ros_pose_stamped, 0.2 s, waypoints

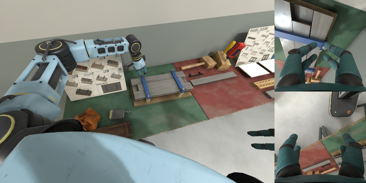R 245 -403 290, 0 0 -100, 0 100 0, 112, tips 19 -66 131, 19 66 131, -19 66 131, -19 -66 131. L 552 113 148, 12 -20 -97, 73 68 -5, 17, tips 19 17 130, 19 -16 131, -19 -16 131, -19 16 130. Base. Head 16 58. Camera 119 17 618, 51 15 -85, 27 -96 0
right_pose: {position: {x: 0.2450, y: -0.4031, z: 0.2903}, orientation: {x: 0.000, y: -1.000, z: -0.002, w: 0.000}}
right_gripper: {position: 0.1117}
right_thumb: {thumb_x: 0.0186, thumb_y: -0.0659, thumb_z: 0.1311}
right_index: {index_x: 0.0186, index_y: 0.0657, index_z: 0.1312}
right_middle: {middle_x: -0.0186, middle_y: 0.0657, middle_z: 0.1312}
right_ring: {ring_x: -0.0186, ring_y: -0.0657, ring_z: 0.1312}
left_pose: {position: {x: 0.5518, y: 0.1125, z: 0.1478}, orientation: {x: 0.396, y: 0.911, z: -0.067, w: 0.094}}
left_gripper: {position: 0.0166}
left_thumb: {thumb_x: 0.0189, thumb_y: 0.0169, thumb_z: 0.1305}
left_index: {index_x: 0.0186, index_y: -0.0158, index_z: 0.1306}
left_middle: {middle_x: -0.0186, middle_y: -0.0161, middle_z: 0.1306}
left_ring: {ring_x: -0.0186, ring_y: 0.0163, ring_z: 0.1305}
base: {forward: 0.0000, left: 0.0000, turn_left: 0.000}
head: {pan: 0.278, tilt: 1.013}

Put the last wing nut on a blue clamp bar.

right_pose: {position: {x: 0.2450, y: -0.4021, z: 0.2908}, orientation: {x: 0.000, y: -1.000, z: 0.001, w: 0.000}}
left_pose: {position: {x: 0.4723, y: 0.1200, z: 0.1479}, orientation: {x: 0.001, y: 0.998, z: -0.048, w: 0.032}}
left_gripper: {position: 0.0162}
left_thumb: {thumb_x: 0.0189, thumb_y: 0.0168, thumb_z: 0.1311}
left_index: {index_x: 0.0186, index_y: -0.0160, index_z: 0.1306}
left_middle: {middle_x: -0.0186, middle_y: -0.0169, middle_z: 0.1315}
left_ring: {ring_x: -0.0186, ring_y: 0.0165, ring_z: 0.1305}
base: {forward: -0.0004, left: 0.0008, turn_left: 0.000}
head: {pan: 0.290, tilt: 1.014}
